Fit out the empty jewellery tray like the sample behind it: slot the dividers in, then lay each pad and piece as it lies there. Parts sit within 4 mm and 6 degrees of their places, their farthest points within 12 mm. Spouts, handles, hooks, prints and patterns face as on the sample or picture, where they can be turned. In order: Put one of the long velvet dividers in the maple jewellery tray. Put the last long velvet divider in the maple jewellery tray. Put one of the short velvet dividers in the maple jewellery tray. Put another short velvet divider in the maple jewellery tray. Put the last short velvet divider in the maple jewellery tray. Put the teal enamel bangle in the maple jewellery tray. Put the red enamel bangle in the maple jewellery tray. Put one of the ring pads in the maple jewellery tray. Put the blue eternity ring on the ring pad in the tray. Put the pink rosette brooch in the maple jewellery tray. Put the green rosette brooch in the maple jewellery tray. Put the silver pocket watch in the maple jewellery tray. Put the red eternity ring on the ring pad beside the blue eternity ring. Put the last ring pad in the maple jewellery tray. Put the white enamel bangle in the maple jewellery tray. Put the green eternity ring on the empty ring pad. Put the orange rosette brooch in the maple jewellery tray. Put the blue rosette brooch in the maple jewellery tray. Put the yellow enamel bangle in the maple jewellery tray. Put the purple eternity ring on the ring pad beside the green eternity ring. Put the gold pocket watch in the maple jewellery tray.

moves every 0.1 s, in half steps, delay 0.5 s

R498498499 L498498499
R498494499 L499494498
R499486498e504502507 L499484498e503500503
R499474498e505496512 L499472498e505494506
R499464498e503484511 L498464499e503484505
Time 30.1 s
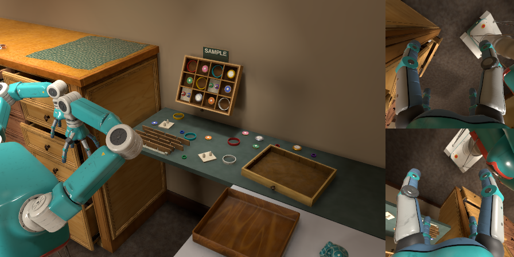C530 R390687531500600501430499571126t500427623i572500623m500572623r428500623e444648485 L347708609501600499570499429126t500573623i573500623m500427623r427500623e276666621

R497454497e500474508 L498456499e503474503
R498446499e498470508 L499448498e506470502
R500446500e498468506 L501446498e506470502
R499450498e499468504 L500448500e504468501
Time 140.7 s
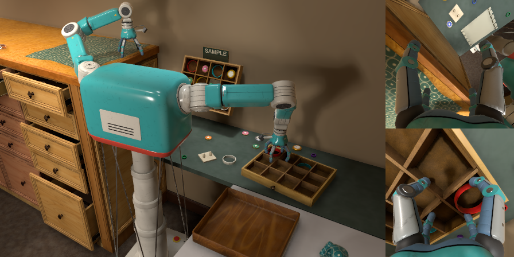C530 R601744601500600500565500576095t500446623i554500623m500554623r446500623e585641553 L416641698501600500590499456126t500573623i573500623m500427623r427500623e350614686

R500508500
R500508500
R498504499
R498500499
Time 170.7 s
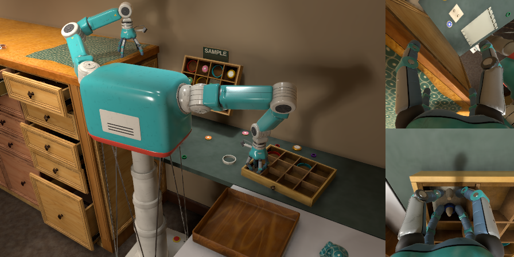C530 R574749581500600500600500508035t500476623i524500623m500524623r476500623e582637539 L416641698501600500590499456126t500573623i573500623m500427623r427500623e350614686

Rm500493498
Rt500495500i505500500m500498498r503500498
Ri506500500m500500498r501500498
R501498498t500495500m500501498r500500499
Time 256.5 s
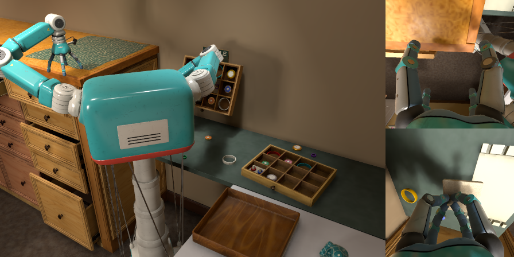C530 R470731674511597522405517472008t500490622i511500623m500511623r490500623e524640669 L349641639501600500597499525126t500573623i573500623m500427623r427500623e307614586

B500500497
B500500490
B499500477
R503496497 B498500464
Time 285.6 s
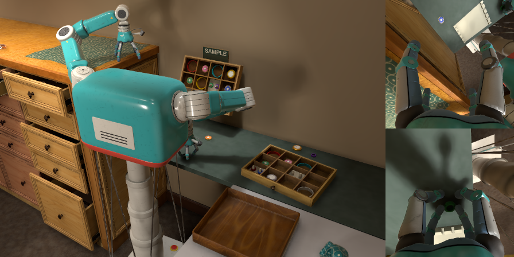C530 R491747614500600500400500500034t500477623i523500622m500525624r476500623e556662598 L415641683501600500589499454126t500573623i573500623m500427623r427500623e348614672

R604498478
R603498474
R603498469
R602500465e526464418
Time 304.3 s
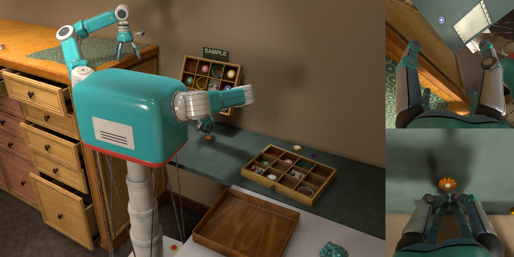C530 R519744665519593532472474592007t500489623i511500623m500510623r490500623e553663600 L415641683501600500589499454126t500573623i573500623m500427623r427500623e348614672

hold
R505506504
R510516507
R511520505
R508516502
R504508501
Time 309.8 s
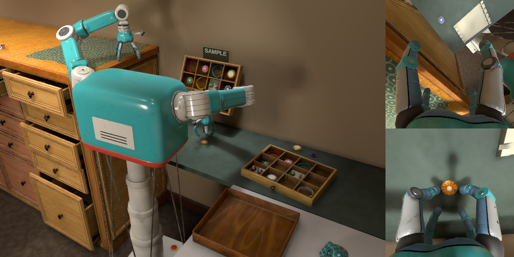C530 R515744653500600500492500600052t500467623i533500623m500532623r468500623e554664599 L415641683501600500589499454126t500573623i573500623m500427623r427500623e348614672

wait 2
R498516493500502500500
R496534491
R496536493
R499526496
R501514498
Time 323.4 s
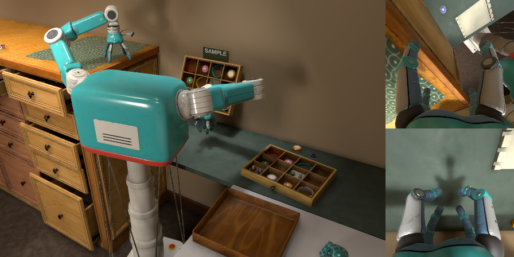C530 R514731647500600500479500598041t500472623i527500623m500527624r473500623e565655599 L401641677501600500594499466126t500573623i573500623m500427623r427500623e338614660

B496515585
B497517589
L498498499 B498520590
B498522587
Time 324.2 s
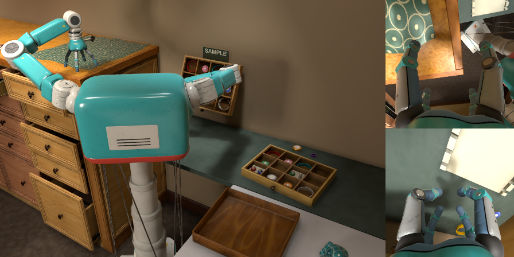C530 R473731669500600500439500579041t500472623i527500623m500527624r473500623e539655650 L359641646501600500599499511126t500573623i573500623m500427623r427500623e309614600

B498534559
B498537548
B498539541
B498540535
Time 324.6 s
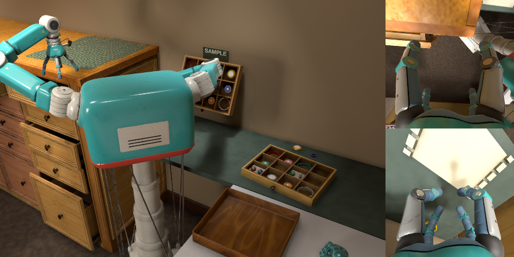C530 R450732674500600500422500562041t500472623i527500623m500527624r473500623e518655670 L343641625501600500594499533126t500573623i573500623m500427623r427500623e306614569

B498542525
L502498501 B498543519
B497544512
R503496497
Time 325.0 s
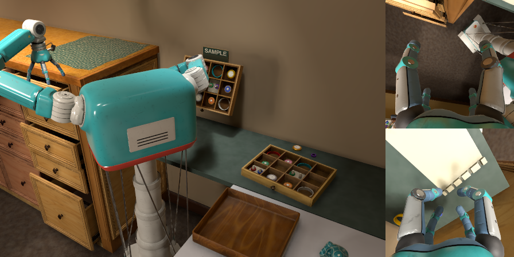C530 R432732675500600500412500548041t500472623i527500623m500527624r473500623e499655683 L335640609501600501587499549126t500573623i573500623m500427623r427500623e308614547

L502496499
hold
hold
hold
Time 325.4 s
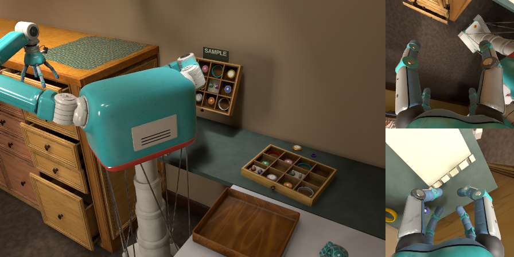C530 R426732675500600500410500543041t500472623i527500623m500527624r473500623e493655686 L333641604501600501584499554126t500573623i573500623m500427623r427500623e309614541

hold
hold
hold
R507498512500494500500t500495500i505500500m500505499r495500500 B500500500
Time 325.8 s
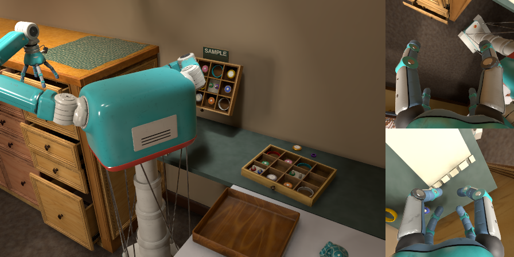C530 R425732675500600500410500543041t500472623i527500623m500527624r473500623e493655687 L333641604501600501584499554126t500573623i573500623m500427623r427500623e309614540

R514498531500488500500
R521498550500482500500i505500501m500505500
R522498561500476500500 L500498494
R528496569499472502500 L503496490
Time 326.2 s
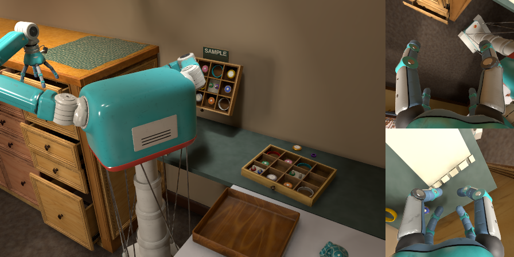C530 R425732675500600500410500543041t500472623i527500623m500527624r473500623e492655687 L333641604501600501584499554126t500573623i573500623m500427623r427500623e309614540

R535498581499470502500
R539508588502470501500 L503498505
R534520583502470501500
R526536562500474500500
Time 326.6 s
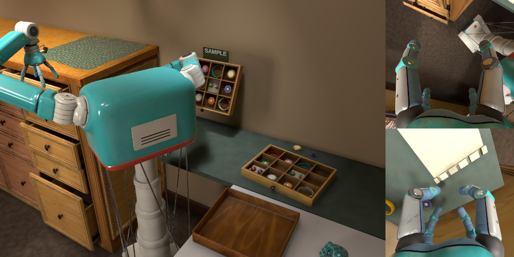C530 R429732686501600500405501531051t500468623i532500623m500532623r468500623e496654688 L332641604501600500584499554126t500573623i573500623m500427623r427500623e309614540

R518546539500482500500
R509544519502490501500
R504534507e488514499
R499518502
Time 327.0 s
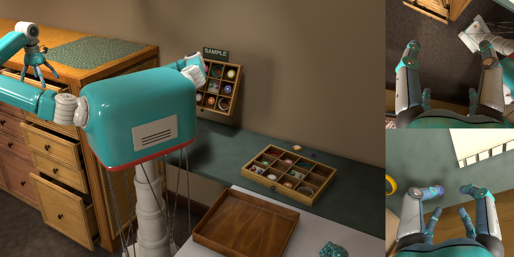C530 R437734704500600500400500509052t500467623i533500624m500533623r468500623e502654687 L333641604501600500584499554126t500573623i573500623m500427623r427500623e309614540

hold
R501498498
hold
hold
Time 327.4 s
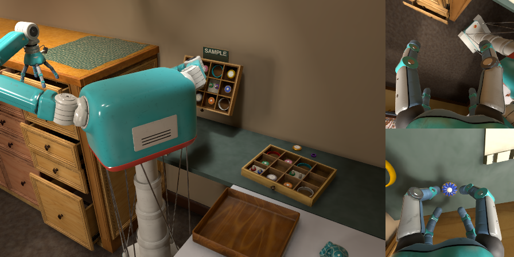C530 R439744709500600500400500500052t500467623i533500624m500533623r468500623e500659686 L333641604501600501584499554126t500573623i573500623m500427623r427500623e309614540

hold
hold
R503510497500506500500
R504522495500510500500
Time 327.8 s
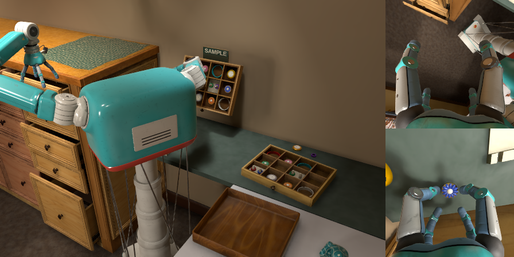C530 R439744709500600500400500500052t500467623i533500624m500533623r468500623e500659686 L333641604501600501584499554126t500573623i573500623m500427623r427500623e309614540

R504530495500510500500
R503530497500508500500
R502524499
R501516498
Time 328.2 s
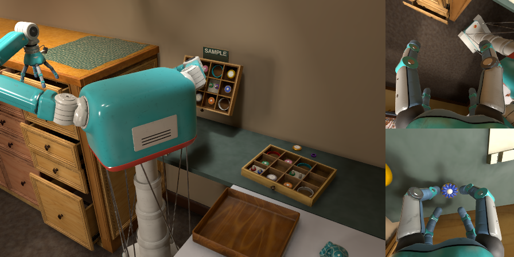C530 R439745709500600500400500502052t500467623i533500624m500533623r468500623e500660686 L333641604501600501584499554126t500573623i573500623m500427623r427500623e309614540

R500506500
hold
hold
hold
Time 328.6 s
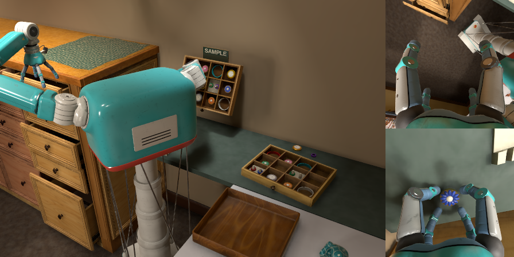C530 R440752709500600500400500507052t500467623i533500624m500533623r468500623e499664685 L333641604501600501584499554126t500573623i573500623m500427623r427500623e309614540

R501500498t500504501i494500500m500495500r504500501
R501502498
Rt500505500m500495500r504500500
Rt500506500i494500500m500495500r506500500
Rt500506500i494500500m500495500
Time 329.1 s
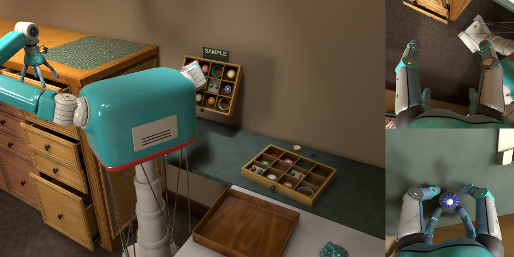C530 R440753709500600500400500507051t500467623i533500624m500532623r468500623e498665685 L333641604501600501584499554126t500573623i573500623m500427623r427500623e309614540

Rt500506500m500495500r505500500
Rt500506500i494500500m500494500r505500500
Rt500501499i499500499m500499499r505500499
Rt500504498i496500498m500496498r503500499
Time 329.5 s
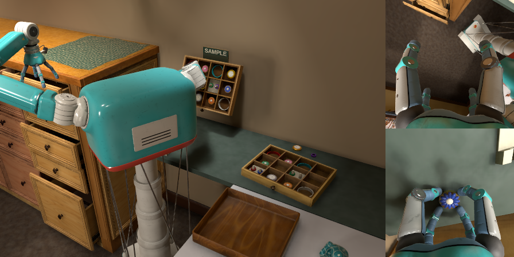C530 R440753709500600500400500507041t500473623i528500623m500527623r471500623e498665685 L333641604501600501584499554126t500573623i573500623m500427623r427500623e309614540

Rt500508497i490500496m500490496r508500497
R502500499t500512496i484500494m500484494r513500495
R502480499t500513495i483500493m500483493r515500494
R501456498
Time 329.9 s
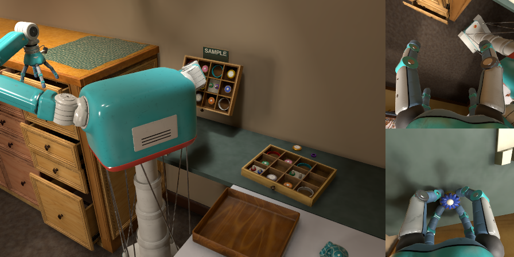C530 R440753709500600500400500507036t500476624i525500624m500525624r475500624e498665685 L333641603501600501584499554126t500573623i573500623m500427623r427500623e309614540

R498430493
R493416481
R484420456
R474436430e498460506
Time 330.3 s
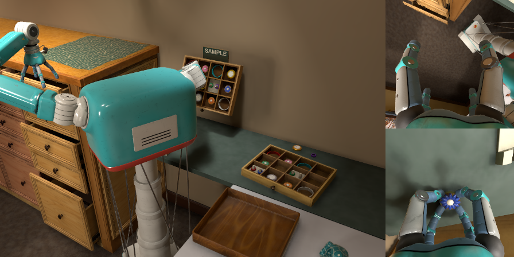C530 R440752709500600500400500507034t500477624i524500623m500524623r476500623e499664685 L333641604501600501584499554126t500573623i573500623m500427623r427500623e309614540

R467462411
R461482403
R464494408
R469496420
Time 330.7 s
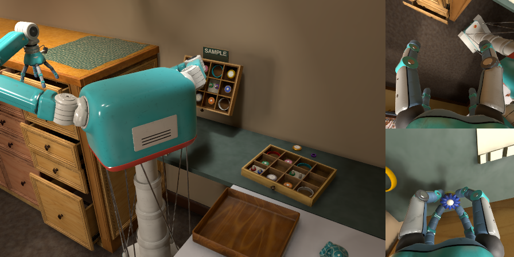C530 R438736704500600500400500507033t500477624i524500623m500524623r477500623e502656687 L333641604501600501584499554126t500573623i573500623m500427623r427500623e309614540

R476496439
R485498458
R493498479
hold
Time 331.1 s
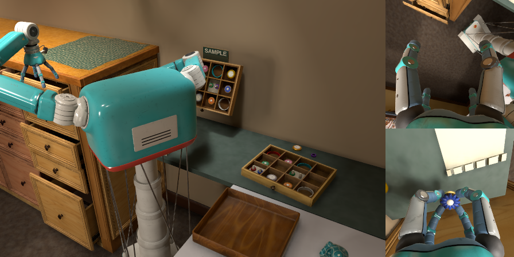C530 R430731685500600500400500507033t500477624i524500623m500524623r477500623e497653687 L333641604501600500584499554126t500573623i573500623m500427623r427500623e309615540

hold
hold
B498500494
B496501485
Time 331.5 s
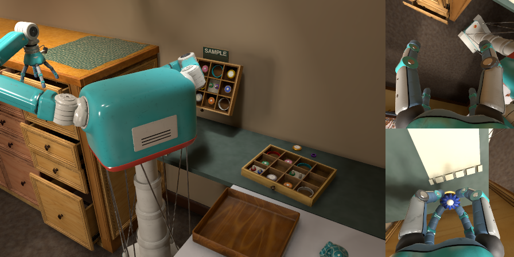C530 R426732675500600500400500507033t500477624i524500623m500524623r477500623e493655687 L333641604501600501584499554126t500573623i573500623m500427623r427500623e309615540

B493500476
B490499467
L502496499 B487498458
R502496499500502500500 B485497448
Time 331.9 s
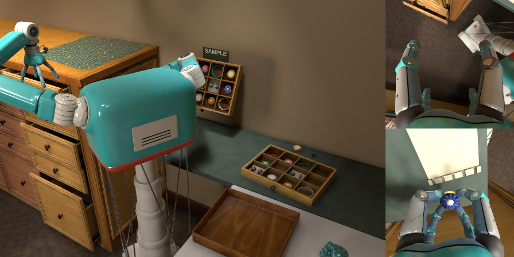C530 R426732675500600500400500508033t500477624i524500623m500524623r477500623e494654686 L333641604501600500584499554126t500573623i573500623m500427623r427500623e309615541

B483496439
R502498501 L502498501 B482494429
B480493420
L500498500 B479492410
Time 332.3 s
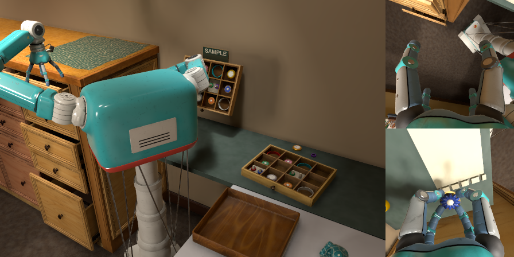C530 R439731672500600500402500518033t500477624i524500623m500524623r477500623e507655677 L339641610501600501589499545126t500573623i573500623m500427623r427500623e309615550

R502498499 B478491400
B478489394
L502498501500502500500 B479488393
B480485396
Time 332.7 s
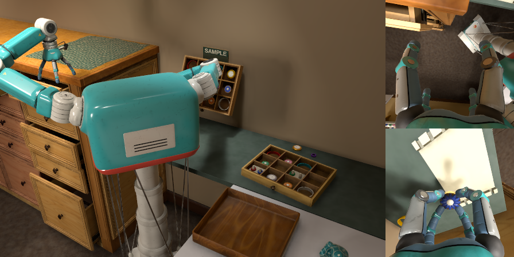C530 R456731665500600500405500532033t500477624i524500623m500524623r477500623e521654663 L348640618501600500595499532126t500573623i573500623m500427623r427500623e310615561

B480483400
B481482404
B482479411
Ri484501494r515501493 B484477419
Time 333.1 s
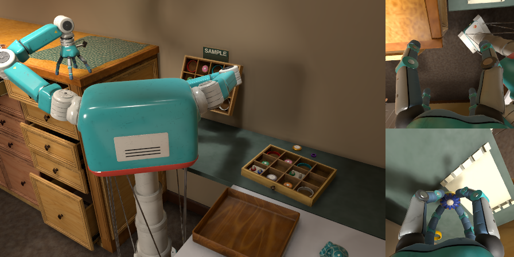C530 R483731650500600500416500554033t500477624i524500623m500524623r477500623e548654629 L367640630501600500600499508126t500573623i573500623m500427623r427500623e317615585

B486475427
R499498502 B489474437
B491472449
L500498500500498500500 B494471468
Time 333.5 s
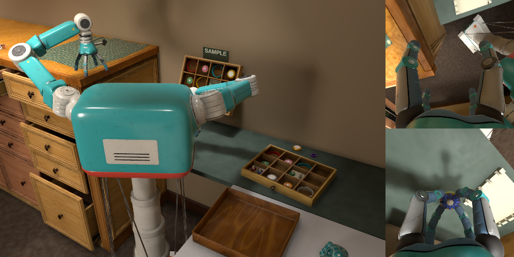C530 R502731634500600500428500569033t500477624i524500623m500524623r477500623e561654600 L384640637501600500599499488126t500573623i573500623m500427623r427500623e326615603

R498498501
hold
L497498497
R497496497
